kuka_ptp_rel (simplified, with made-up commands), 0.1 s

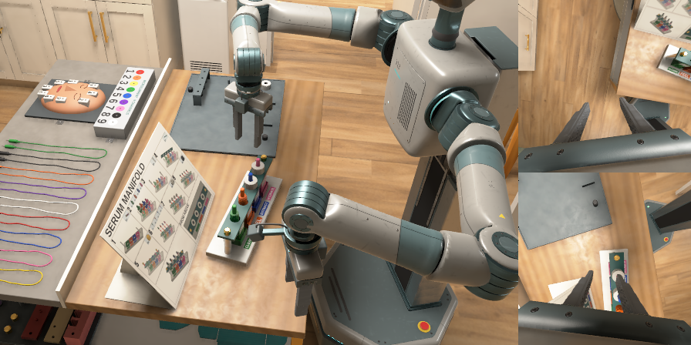R joints 92 26 -84 109 -87 96 35, 549 -68 200, 1 0 -100, -74 67 0, 54. L joints 105 70 -90 95 -83 103 -154, 554 519 277, 0 0 -100, 0 -100 0, 71. Torso joints 754. Base. Camera 754 1086 1181, -15 -71 -69, -98 19 2

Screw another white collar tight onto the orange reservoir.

R: PTP_REL {A1 -0.52, A2 3.25, A3 0.23, A4 1.69, A5 -0.22, A6 0.01, A7 -4.74}
